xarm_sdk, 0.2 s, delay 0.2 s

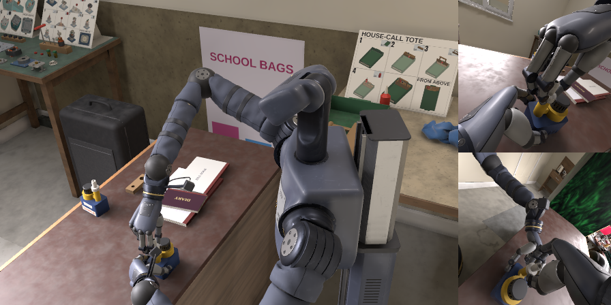R 473 -28 112, 0 -1 -100, 33 94 -1, 19, tips 14 30 124, 23 64 125, 6 63 125, -10 42 56, -22 42 51. L 473 -31 34, -38 -73 -57, -89 46 0, 51, tips 16 -12 124, 24 -78 125, 6 -78 125, -10 -43 56, -22 -42 51. Base. Camera 169 968 1078, 6 -83 -55, -100 -4 -5
right.set_servo_cartesian([472.6, -28.3, 112.3, -179.7, 0.2, 160.8])
right.set_gripper_position(166)
right.move_thumb(14.5, 30.0, 123.8)
right.move_index(23.4, 64.2, 125.0)
right.move_middle(5.8, 63.3, 124.6)
right.move_ring(-9.8, 42.2, 56.3)
right.move_little(-21.9, 41.8, 50.9)
left.set_servo_cartesian([473.0, -30.6, 33.8, 179.8, -55.1, -117.4])
left.set_gripper_position(452)
left.move_thumb(15.6, -12.3, 124.3)
left.move_index(23.7, -78.4, 125.1)
left.move_middle(6.1, -78.4, 125.0)
left.move_ring(-10.0, -43.0, 55.8)
left.move_little(-21.9, -41.8, 51.0)
base.move(0.0, 0.0, 0.0)

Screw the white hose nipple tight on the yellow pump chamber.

right.set_servo_cartesian([471.6, -28.0, 111.3, -179.7, 0.2, 138.1])
right.set_gripper_position(37)
right.move_thumb(16.2, 42.8, 120.5)
right.move_index(22.5, 58.0, 123.8)
right.move_middle(5.8, 57.3, 122.5)
right.move_ring(-9.9, 42.4, 56.2)
right.move_little(-21.3, 41.0, 51.5)
left.set_servo_cartesian([472.9, -30.3, 33.9, 179.8, -55.1, -117.3])
left.set_gripper_position(320)
left.move_thumb(17.1, -29.5, 122.3)
left.move_index(23.0, -70.4, 124.1)
left.move_middle(6.0, -70.4, 123.2)
left.move_ring(-10.1, -43.2, 55.6)
left.move_little(-21.4, -41.4, 51.0)
